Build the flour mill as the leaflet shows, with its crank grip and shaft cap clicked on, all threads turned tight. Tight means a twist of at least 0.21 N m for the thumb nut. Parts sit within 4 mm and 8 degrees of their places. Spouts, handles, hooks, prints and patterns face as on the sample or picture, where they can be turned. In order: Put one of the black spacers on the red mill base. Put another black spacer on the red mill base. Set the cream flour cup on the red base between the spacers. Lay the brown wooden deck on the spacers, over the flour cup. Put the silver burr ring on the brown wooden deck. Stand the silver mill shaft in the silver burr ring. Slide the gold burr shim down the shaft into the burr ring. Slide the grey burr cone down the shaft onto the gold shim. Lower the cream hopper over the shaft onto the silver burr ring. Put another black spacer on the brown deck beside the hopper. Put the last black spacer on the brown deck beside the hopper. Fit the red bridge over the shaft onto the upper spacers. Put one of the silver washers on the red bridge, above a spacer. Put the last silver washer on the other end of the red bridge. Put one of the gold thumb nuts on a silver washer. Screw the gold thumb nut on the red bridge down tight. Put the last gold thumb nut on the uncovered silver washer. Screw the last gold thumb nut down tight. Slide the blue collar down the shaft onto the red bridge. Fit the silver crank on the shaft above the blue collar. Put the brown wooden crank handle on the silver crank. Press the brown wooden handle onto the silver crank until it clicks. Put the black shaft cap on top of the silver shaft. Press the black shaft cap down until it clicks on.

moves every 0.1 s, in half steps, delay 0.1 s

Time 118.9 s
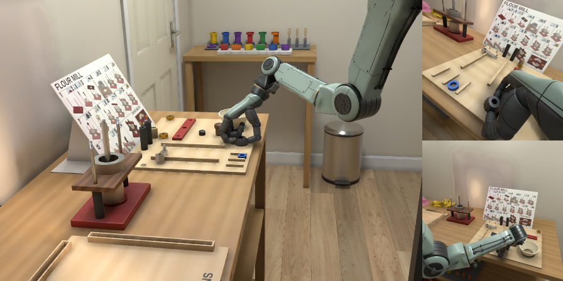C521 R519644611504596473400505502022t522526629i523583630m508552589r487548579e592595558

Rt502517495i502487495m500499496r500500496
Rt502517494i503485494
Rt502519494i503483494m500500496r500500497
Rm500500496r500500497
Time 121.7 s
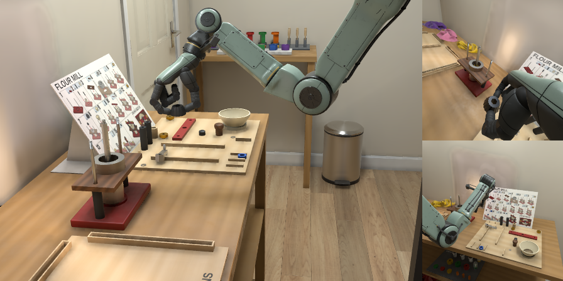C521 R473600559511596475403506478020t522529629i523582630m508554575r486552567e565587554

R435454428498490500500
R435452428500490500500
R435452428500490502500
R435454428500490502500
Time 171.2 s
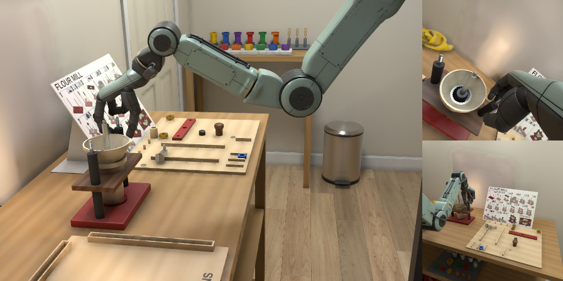C521 R440603536498600502402498517034t519530648i531583650m508583650r486548577e550581533

R500472500
R500466500
R500468500r500500501
R500480500
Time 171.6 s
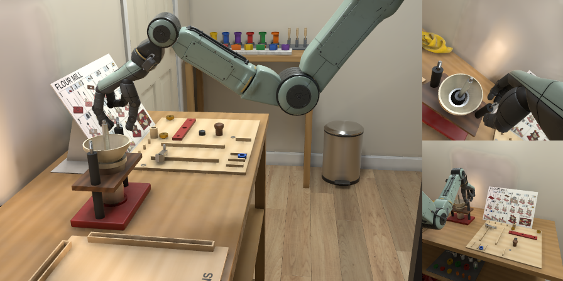C521 R440597536498600502402497517034t519530648i531582650m508583650r486548579e548580533

hold
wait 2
Rt501498501i500502501m500499500
Rt500490502i498513502m500490495
Rt500475503i496527502m499477475
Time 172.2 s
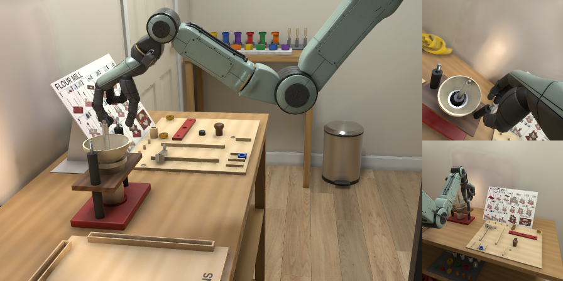C521 R440596536498600502402498517036t519528649i531584651m508582650r486548580e547579533

Rt500466500i492532499m500471453
Rt501469497i494527496m500482452
Ri493516496m501494469
Rt500492498
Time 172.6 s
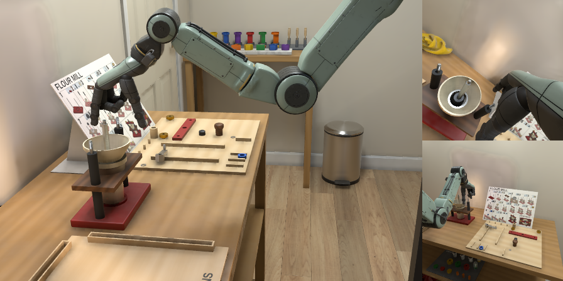C521 R440596536498600502402498517076t520492649i523621650m507552597r486548580e547579533

Rm500500496
hold
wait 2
R503500514t500503501i500491502
R508500534t500507501i500488502
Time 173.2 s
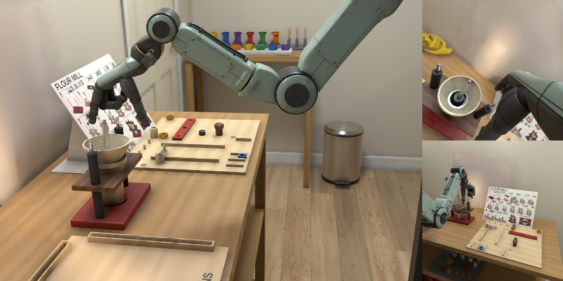C521 R440596536498600502402498517083t520487647i519625648m507552590r486548580e547579533

R518510561t500509501i500487501
R525522585498502498500t500510500i500489500
R528528598t500510500i500490500
R528526600t500510500i500490496
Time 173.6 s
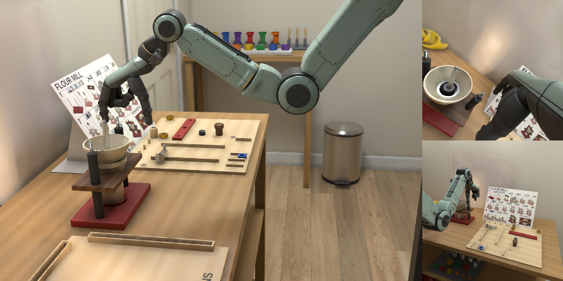C521 R443598549498600502402498518064t520497649i519609650m507552590r486548580e550581539

R530528598t500510500i500490490
R530526598t500510496i501490485
R528526600500502498500t500511489i502491485
R528528600t501510484i501497492
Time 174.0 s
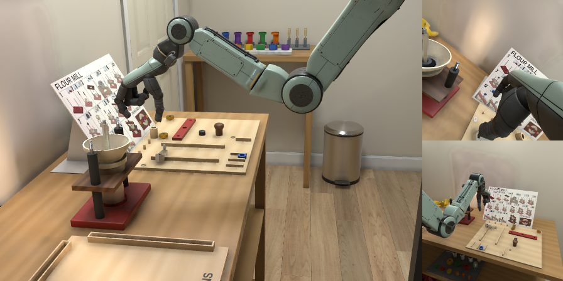C521 R450604571499600501402498518043t520511648i520594640m507552590r486548580e556584548

R528528600t502508484i501497496
R530528600i500497499
R530526600t501504496
R528526598500502498500t500503499i500498500
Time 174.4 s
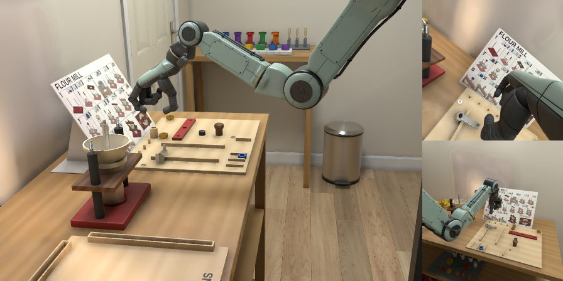C521 R456611594500600501402499519029t522522630i522588631m507552590r486548580e559584557

R528528600t499501501i500497499m501500499r500500499
R528526600t500499500i500500499r500501500
R530526600t501501500i500501500
R528526600500500500500
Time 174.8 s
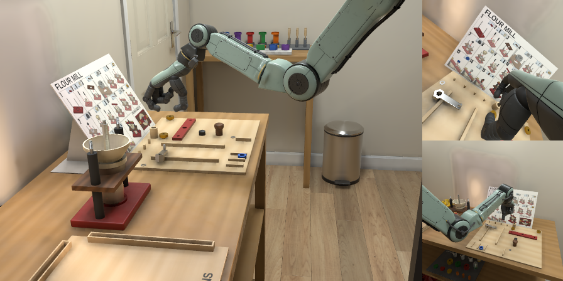C521 R463617616501600500402501519025t521524629i522585630m508552589r486548579e561581566

R528526598500502498500t500502500
R528528596r500499500
R525536587
R523542573
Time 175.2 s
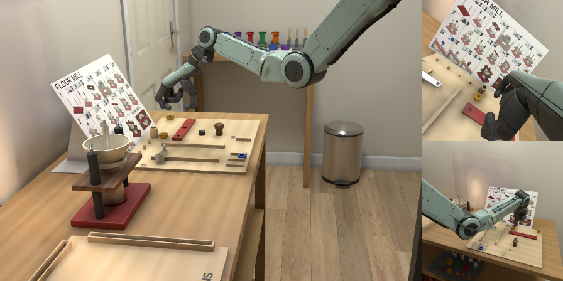C521 R469623638502600499402502520024t522526629i522587630m508552589r486549580e561575578

R515550547
R508552528
R503548510
R500534502
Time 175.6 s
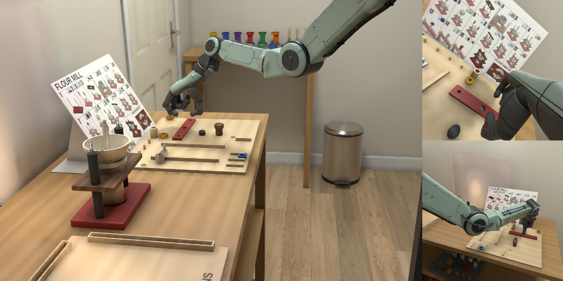C521 R473634650502600499402502520024t522526629i522587630m508552589r486548580e560570585

R500518498
R500506500
hold
hold
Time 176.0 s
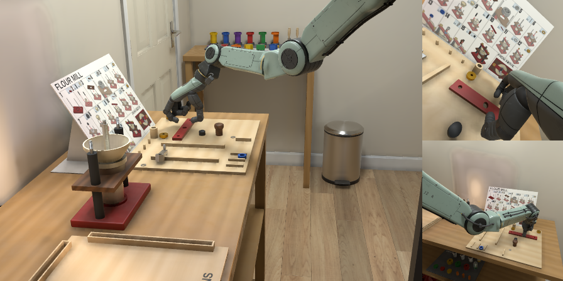C521 R473638650502600500402502520024t522526629i522587630m508552589r486548580e560570586

hold
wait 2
R500512500
R498524500
R498528500
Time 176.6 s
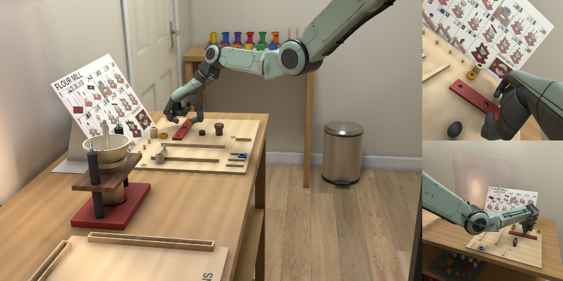C521 R473640650502600500402502520024t522526629i522587630m508552589r486548580e560570586

R500524498
R502514500
R500504500
hold
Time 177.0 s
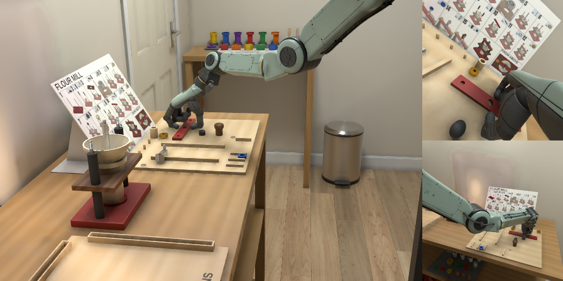C521 R473644650501600500402501520024t522526629i522587630m508552589r486548580e559568587

hold
Rt500503500i500497501
Rt500505500i500496501
Ri500495501
Rt500503500i501495500
